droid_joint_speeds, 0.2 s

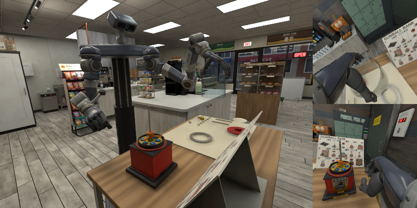R joints 55 9 -48 105 44 -52 -3, 537 -147 1086, 35 55 -76, 92 -6 38, 8, tips 17 31 106, 18 64 108, 7 43 74, -10 40 66, -21 39 59. L joints 51 68 -36 94 35 -107 34, 538 383 1275, 7 -8 -99, -87 -49 -2, 96, tips 16 22 118, 21 -110 121, 5 -109 124, -13 -105 122, -28 -101 104. Torso joints 748. Base. Camera 1130 -170 1314, -91 35 -22, 37 93 -4

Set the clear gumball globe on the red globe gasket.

[0.02, -0.01, -0.02, -0.01, 0.01, 0.01, -0.02, 0.92, 0.000, 0.000, 0.000, 0.000, 0.000, 0.000, 0.000, 0.000, 0.000, 0.000, 0.000, 0.000, 0.000, 0.000, 0.000, -0.44, 0.14, -0.09, 0.06, 0.06, -0.12, 0.22, 0.00, 0.000, 0.000, 0.000, 0.000, 0.000, 0.000, 0.000, 0.000, 0.000, 0.000, 0.000, 0.000, 0.000, 0.000, 0.000, 0.006, 0.000, 0.000, 0.00]
